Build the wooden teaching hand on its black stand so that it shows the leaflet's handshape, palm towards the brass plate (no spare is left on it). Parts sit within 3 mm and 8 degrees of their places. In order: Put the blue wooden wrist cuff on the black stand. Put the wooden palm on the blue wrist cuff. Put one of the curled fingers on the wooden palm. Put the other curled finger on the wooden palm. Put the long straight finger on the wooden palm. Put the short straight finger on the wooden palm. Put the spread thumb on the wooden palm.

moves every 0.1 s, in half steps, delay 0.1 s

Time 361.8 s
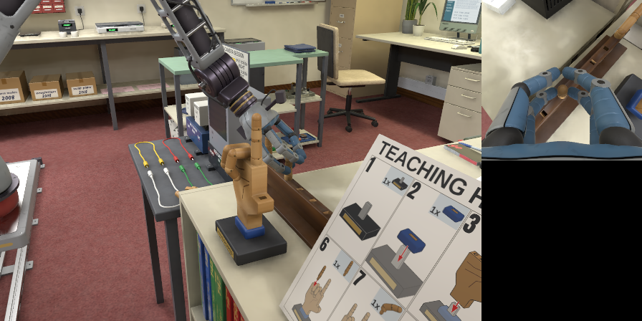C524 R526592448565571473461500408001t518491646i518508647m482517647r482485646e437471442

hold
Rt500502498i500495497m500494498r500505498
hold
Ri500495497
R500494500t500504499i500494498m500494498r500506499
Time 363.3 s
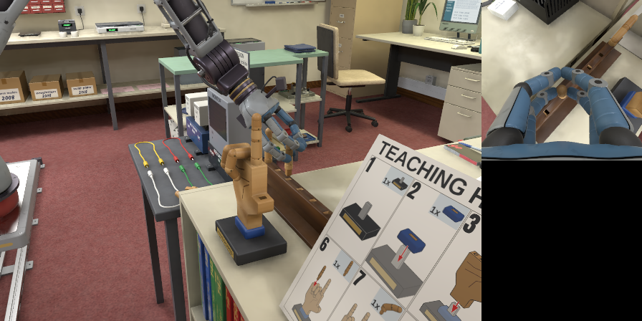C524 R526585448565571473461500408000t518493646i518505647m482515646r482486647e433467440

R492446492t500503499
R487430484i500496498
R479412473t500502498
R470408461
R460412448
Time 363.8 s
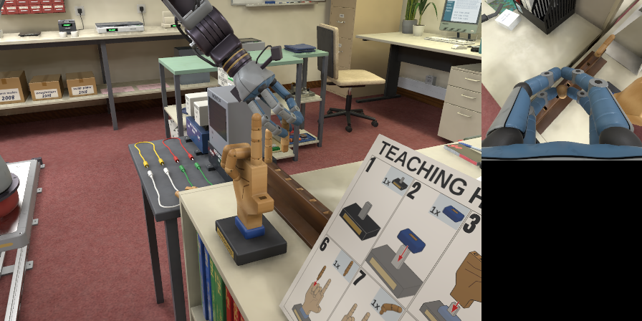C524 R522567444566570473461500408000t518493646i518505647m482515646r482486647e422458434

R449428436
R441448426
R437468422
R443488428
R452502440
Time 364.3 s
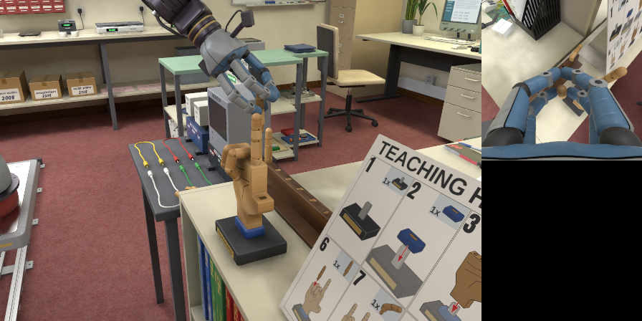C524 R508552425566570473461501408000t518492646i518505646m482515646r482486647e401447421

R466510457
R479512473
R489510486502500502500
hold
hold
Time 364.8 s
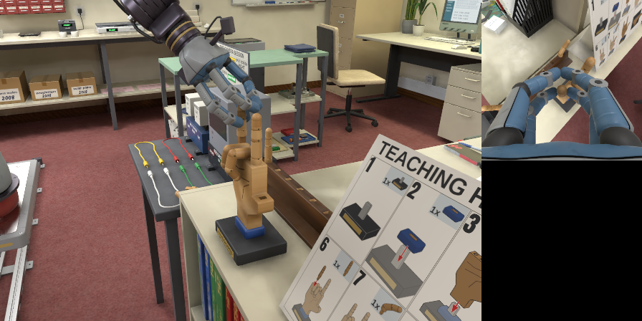C524 R501554417565571474462501408000t518492646i518505646m482515646r482486647e394445416

hold
hold
R502502500
R502504500498502500500
R500508500
R500510502
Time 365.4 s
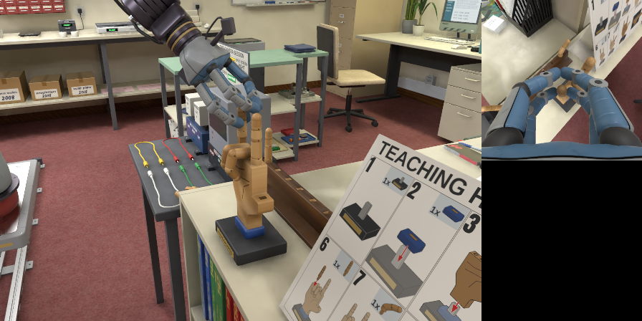C524 R501555417565571473461501408000t518492646i518505646m482515646r482486647e394445417

R500512502
R500514500
R500514500
R500514500t500502499
R500516500
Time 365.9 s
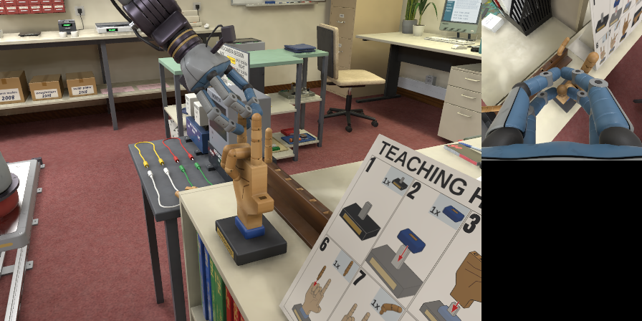C524 R501558417565571472461500408000t518492646i518505646m482515646r482486647e397446417

R500516500
R500512500
R500506500
hold
hold
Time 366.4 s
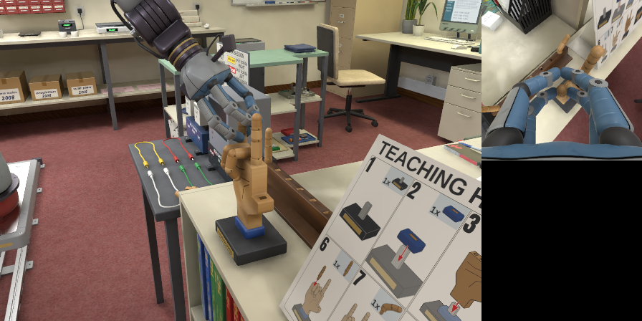C524 R501561417565571472461500408000t518492646i518505646m482515646r482486647e400447418

hold
Rt500501500i500499499m500495499r500504499
Rt500494500i500507500m500500499r500499499
Rt500486501i500516501m500506500r500494500
Rt500485501i500518501m500508500r500492500
Rm500508500r500492500
Ri500507500m500504500r500496500
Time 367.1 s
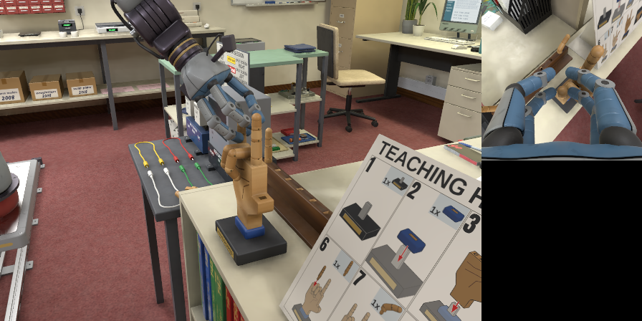C524 R501561417565571473461500408020t518481647i518517647m482519646r482481647e400447418

hold
hold
Rt500501500i500499500
hold
Rm500501501
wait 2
R496494500m500502501
R492484502
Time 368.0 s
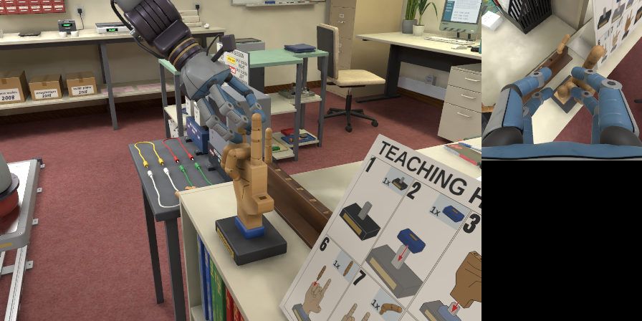C524 R501561417565571472461500408029t518477647i518523647m482522647r482477647e400447418

R490472504m500501500
R488466506t500499500i500501500r500499500
R490460504502500496500t500497500i500503500m500502499r500497500
R494458502502498494500
R502458496502492494500
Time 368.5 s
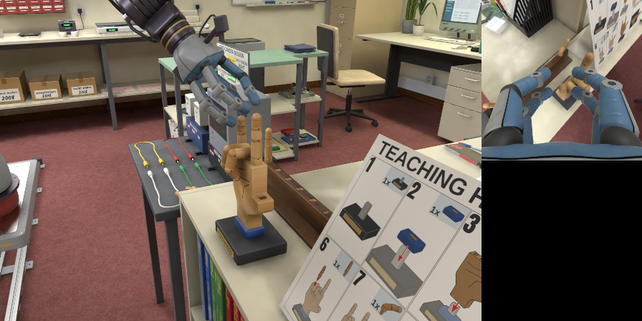C524 R498552418566570473461502408032t518476647i518524647m482524647r482476647e392445416

R512462492502484492500
R523466485502474494500m500501500
R531470483498466496500
R537478479496460498500
R537486477494456502500
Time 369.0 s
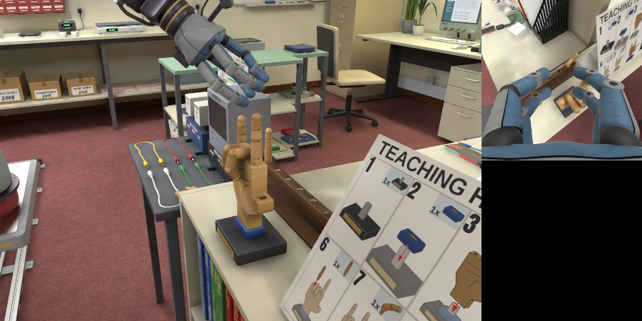C524 R504543416574567489483503402035t518474647i518526647m482526646r482474647e384443413

R529492479496464502500
R524492487496474498500
R522494491496478496500
R520494489498478496500
R523492485498472496500
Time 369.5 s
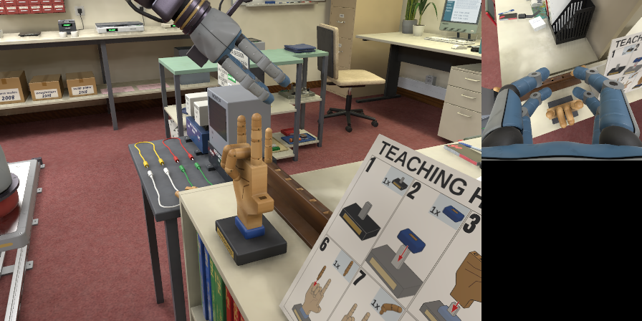C524 R512541412574567509514499401035t518474647i518526647m482526646r482474647e389444410

R533490481494460496500
R543492476490450498500
R545496476488444500500
R545502476488442506500
R545510476484440511500
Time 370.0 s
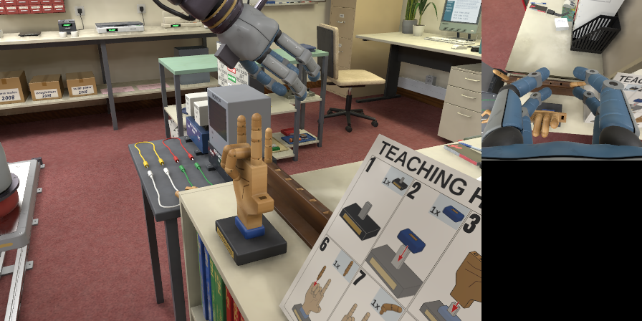C524 R521539407566568533552491415035t518474647i518526647m482526646r482474647e400447405

R547518476481438515500
R547524476477438519500
R547530478473438521500
R547532480469440523500
R549532480463442525500
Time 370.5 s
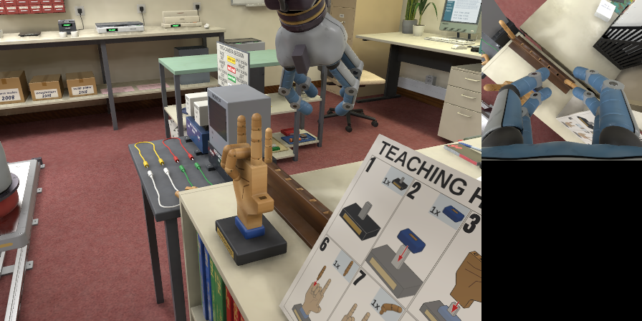C524 R533546401528585545591490460035t518474647i518526647m482526646r482474647e426459396

R549530482457446528500
R547532486455454528500
R545536486453462528500
R540546488457470526500
R532560493463480523500
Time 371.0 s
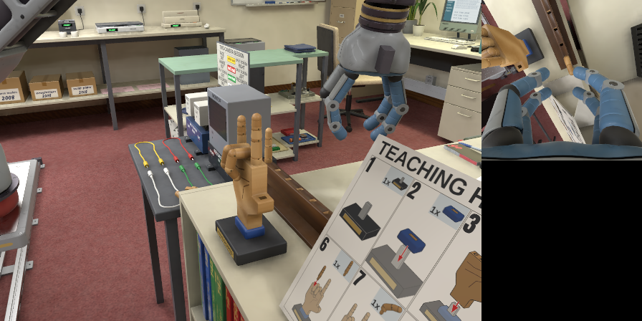C524 R544555395490599511599510504035t518474647i518526647m482526646r482474647e455484399

R524572495473488519500
R516588499485492517500
R508592500493496514500
R502586500496500510500
R500568500500500506500
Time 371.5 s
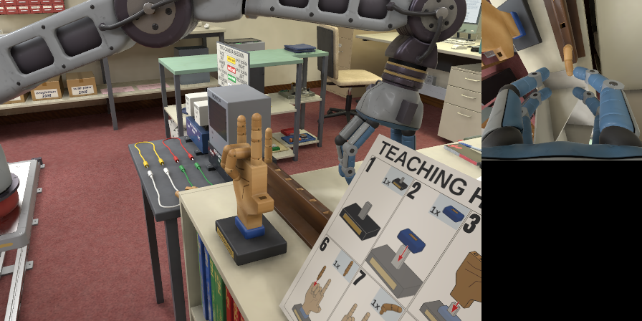C524 R549577394473596492596527510035t518474647i518526647m482526646r482474647e470511404

R500548500500500504500
R502530500
R502512502500500502500
R500502500
hold
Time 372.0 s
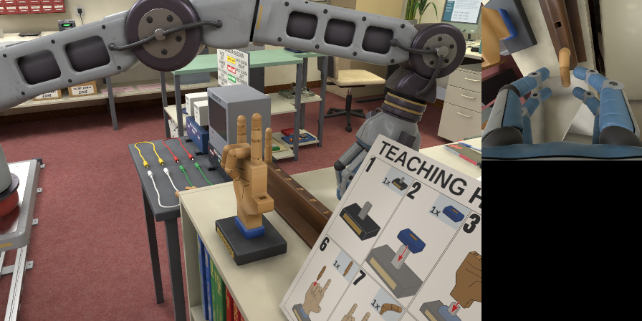C524 R549586394470595492595531510035t518474647i518526647m482526646r482474647e473519404

hold
hold
R498508500
R498518500
R496526500
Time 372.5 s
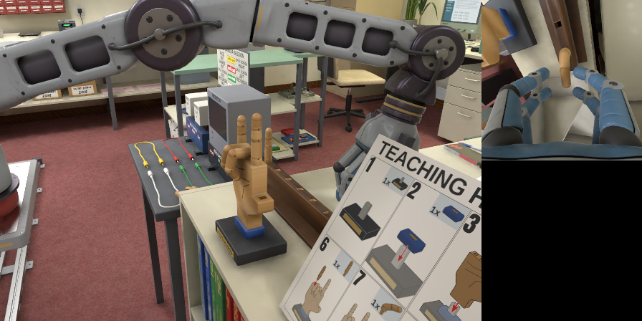C524 R548587394470595492595531510035t518474647i518526647m482526646r482474647e473519404

R496532498t500502500i500497500m500499500r500502500
R496532498502500502500
R496530498t500506498i500492498m500493498r500507498
R496520500t500502500i500499500m500499500r500501500
R498510500t500501500i500498500m500499500r500501500
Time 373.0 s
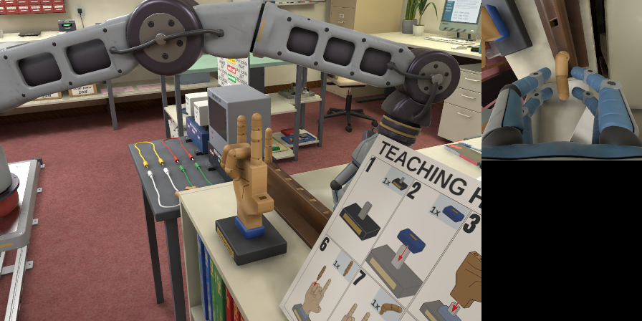C524 R547595394469595493594531510027t518478646i518521646m482523646r482478646e474520403

R500504500i500502501m500500501
R500502500
Rt500502500i500498500r500501500
Rt500505500i500495500m500496500r500504500
Rm500495500
Rt500505500i500495500r500504500
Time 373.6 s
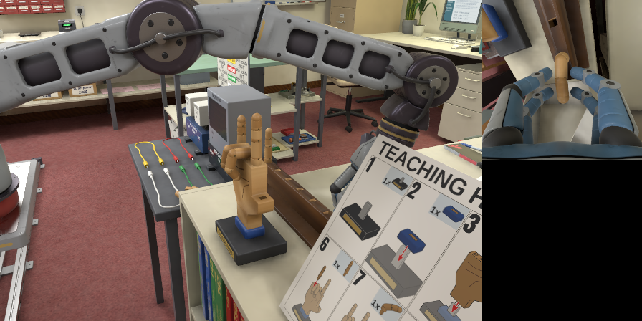C524 R547596394469595493594531510024t518480647i518520647m482522646r482479646e473520403

Rt500505500i500494500m500495500r500504500
Rt500501500i500494500m500495500r500504500
Rt500499499i500499499r500504500
Rt500499499i500500499m500495500r500504500
Rm500495500r500504500
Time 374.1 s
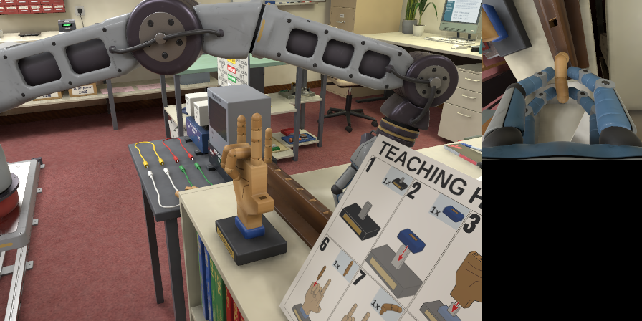C524 R547596394469595493594531510018t518482647i518516648m482515646r482484646e473520403

Rr500504500
Rm500495500r500504500
Rm500495500r500505500
Rm500495500
Rm500496500r500505500
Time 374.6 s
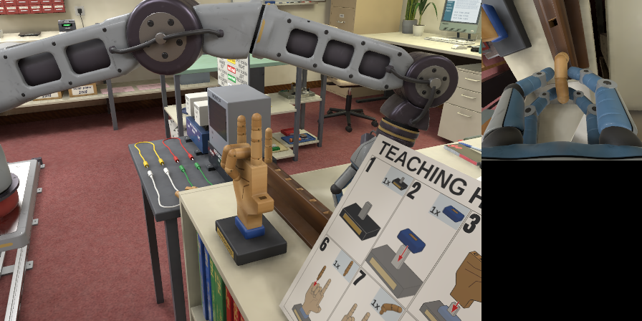C524 R547596394469595493594531510019t518482646i518517647m482508647r482490646e473520403

Ri500499500m500499500r500502500
Rt500504499i500492497m500494497r500506497
Rt500509497i500486495m500488494r500512494
Rt500512496i500483493m500484491r500516492
hold
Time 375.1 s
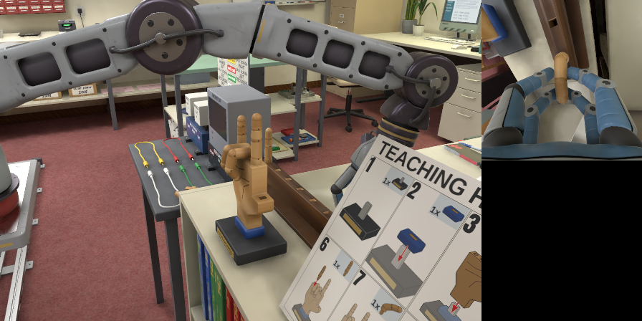C524 R547596394469595493594531510015t518483646i518514646m482505646r482494646e473520403

R500494500i500484494m500484492
R500486498
R500476498
R502472498
R502474500
R500482500
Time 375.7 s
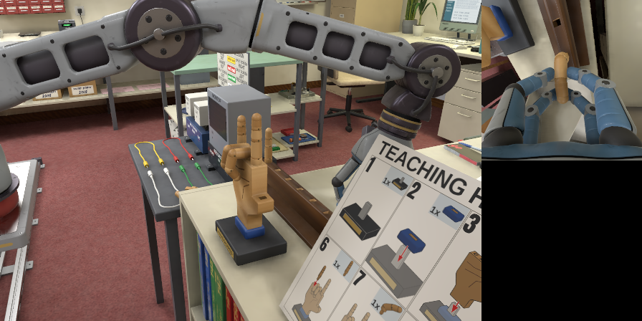C524 R547592393469595493595531510015t518483646i518514646m482505646r482494646e473519403

R500490500
hold
hold
R500486500
R500468500
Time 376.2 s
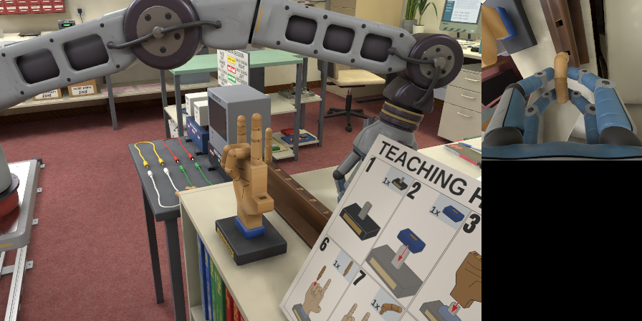C524 R547589393469595493594531510015t518483646i518514646m482505646r482494646e473518403

R498446500
R494434498
R478426497
R460432496498498500500
R438450494
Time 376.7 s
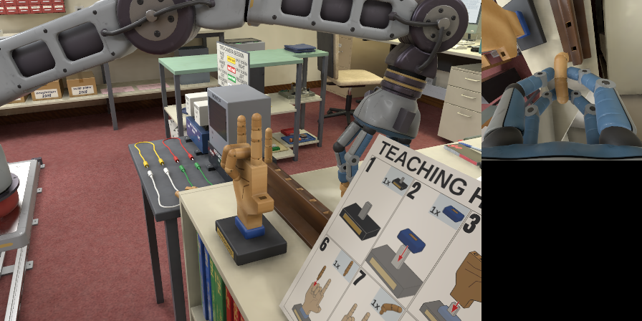C524 R545575393469595493594531510015t518483646i518514646m482505646r482494646e470510403

R420472493498500498500
R401486488
R395498488498500500500
R408508492496500500500
R426512495
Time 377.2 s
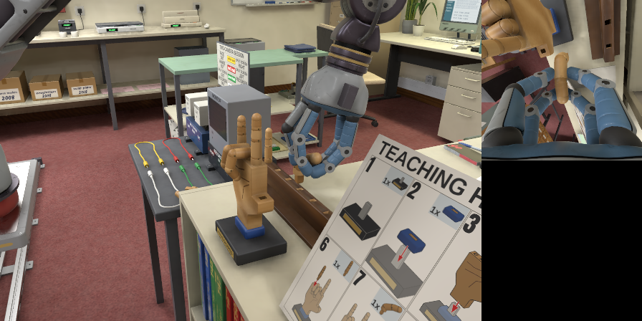C524 R522568390471595491595530510015t518483646i518514646m482505646r482494646e451479403

R450514496
R472514495
R488510498
hold
hold
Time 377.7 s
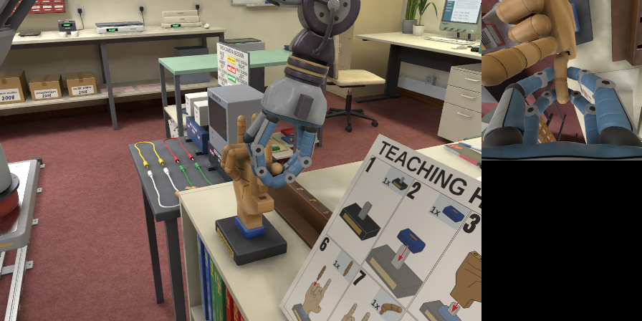C524 R510571389471595490595530509015t518483646i518514646m482505646r482494646e444471403

hold
R500502500
R500504500498500500500
R500508498
R500510500498502500500
R500512500
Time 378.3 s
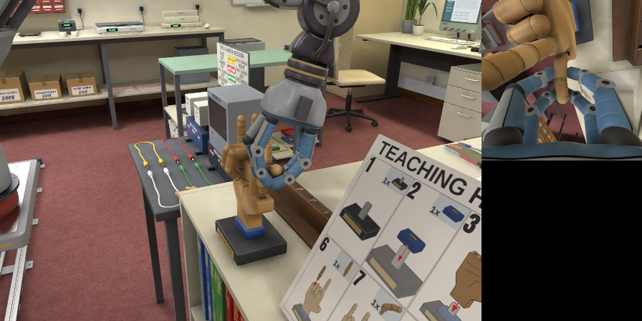C524 R510572389471595489595530509015t518483646i518514646m482505646r482494646e444472403

R500512500
R500514500
R500516500
R500516500
R500514500
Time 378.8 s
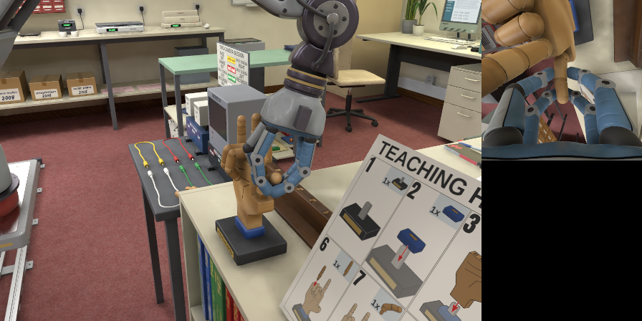C524 R510576389471595489595530508015t518483646i518514646m482505646r482494646e445473403

R500512500
R500508500
hold
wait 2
Rt500506498i500492498m500492497r500508497
Rt500500499i500499500m500499500r500501500
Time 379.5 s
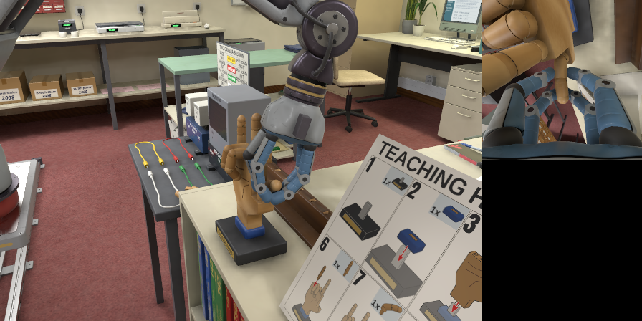C524 R510578389471595489595530508015t518483646i518514646m482505646r482494646e446474403

Rt500499500i500501500m500501500r500499500
Rt500499500
R500500500i500501499m500501499r500499499
Rt500499500i500501500
Rt500495500i500505500m500505500r500495500
Rt500490500i500508500m500512500r500488500
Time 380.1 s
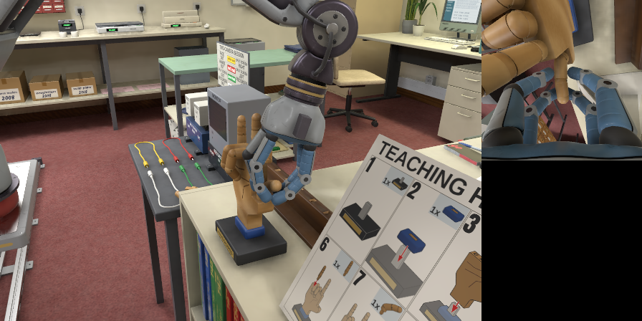C524 R510578389471595489595530508020t518481646i518517646m482507646r482492646e446474403

Ri500508500m500516501r500485501
Rt500496500i500505500m500514501
Rt500501500i500502500
Rm500504500r500497500
Rt500503500
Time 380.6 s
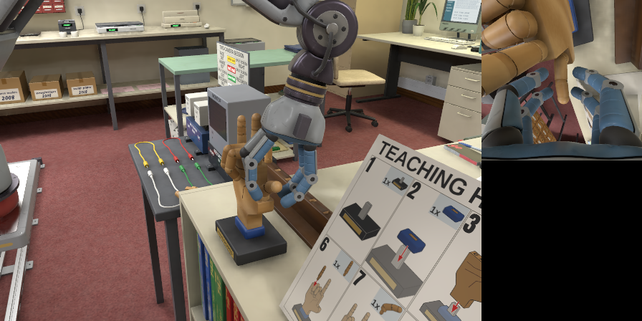C524 R510578389471595489595530508035t518474646i518525647m482524647r482477647e446474403

Rr500499500
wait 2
R502492500
R504482500
R504470502
R504464502t500498500i500502500m500502500r500498500
R504456498t500494500i500505500m500505500r500494500
